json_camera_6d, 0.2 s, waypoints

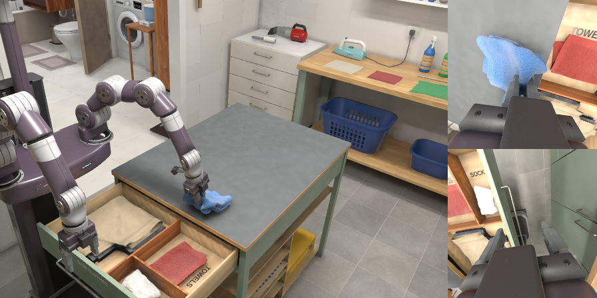R -428 329 1206, -5 85 52, -61 39 -69, 78. L -94 198 1581, 12 73 67, -60 59 -54, 17. Base. Camera 1911, 4 -85 -52
{"right": {"position": [-0.428, 0.329, 1.206], "rotation": [0.788, 0.353, -0.504, -0.614, 0.389, -0.687], "gripper": 0.078}, "left": {"position": [-0.094, 0.198, 1.581], "rotation": [0.791, 0.342, -0.507, -0.601, 0.592, -0.537], "gripper": 0.017}, "base": [0.000, 0.000, 0.000]}

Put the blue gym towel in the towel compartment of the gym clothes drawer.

{"right": {"position": [-0.428, 0.329, 1.206], "rotation": [0.788, 0.353, -0.504, -0.614, 0.389, -0.687], "gripper": 0.078}, "left": {"position": [-0.108, 0.217, 1.572], "rotation": [0.791, 0.349, -0.503, -0.604, 0.573, -0.554], "gripper": 0.009}, "base": [0.000, 0.000, 0.000]}
